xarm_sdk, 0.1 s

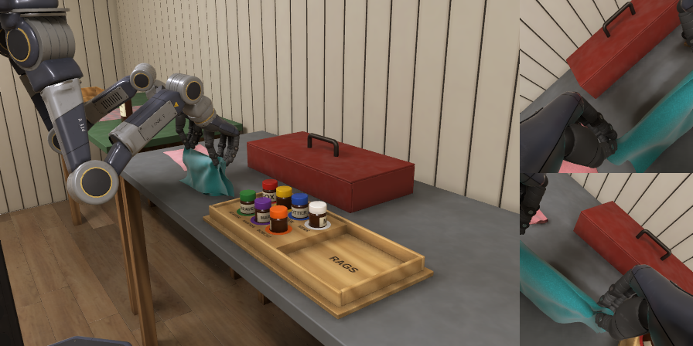R 470 -200 112, -1 9 -100, 98 20 0, 0, tips 15 36 124, 22 49 125, 4 50 125, -13 47 122, -28 49 110. L 479 -9 112, -1 -7 -100, -98 19 0, 0, tips 15 -36 124, 21 -48 125, 5 -47 126, -13 -47 122, -28 -49 109. Base. Camera -86 -1291 474, 50 80 -32, 84 -54 -4
right.set_servo_cartesian([470.1, -200.3, 111.5, 179.8, -5.0, 101.3])
right.set_gripper_position(0)
right.move_thumb(14.5, 35.9, 124.5)
right.move_index(22.0, 49.4, 125.3)
right.move_middle(4.4, 49.6, 125.5)
right.move_ring(-13.0, 46.9, 122.1)
right.move_little(-27.6, 48.8, 109.6)
left.set_servo_cartesian([478.8, -8.9, 111.5, -179.7, -4.3, -101.0])
left.set_gripper_position(0)
left.move_thumb(14.5, -35.9, 124.2)
left.move_index(21.0, -48.2, 125.0)
left.move_middle(4.7, -47.1, 125.8)
left.move_ring(-12.9, -46.9, 122.1)
left.move_little(-27.8, -49.0, 109.3)
base.move(0.0, 0.0, 0.0)

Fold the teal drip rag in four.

right.set_servo_cartesian([497.2, -201.3, 83.6, 179.6, -4.9, 101.3])
right.move_thumb(16.5, 52.9, 118.2)
right.move_index(19.9, 37.7, 120.2)
right.move_middle(4.7, 44.6, 123.0)
right.move_ring(-12.9, 46.7, 122.1)
right.move_little(-27.5, 49.6, 109.6)
left.set_servo_cartesian([509.2, -8.5, 85.6, -179.5, -4.3, -100.9])
left.set_gripper_position(4)
left.move_thumb(16.9, -53.1, 118.2)
left.move_index(19.7, -37.9, 121.0)
left.move_middle(4.9, -41.6, 122.8)
left.move_ring(-12.9, -47.6, 122.0)
left.move_little(-27.8, -49.5, 109.2)
